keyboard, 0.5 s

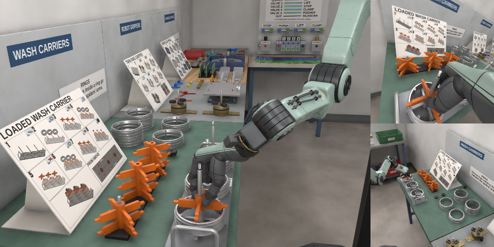R 30 450 705, -27 94 -19, -58 -1 81, 8, tips 20 37 148, 21 75 150, 8 54 76, -13 51 68. Base. Camera 543, -1 35 94, 100 2 0

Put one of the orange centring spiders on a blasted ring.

> f8 s1 x8 thumb -1 -8 2 index -2 9 2
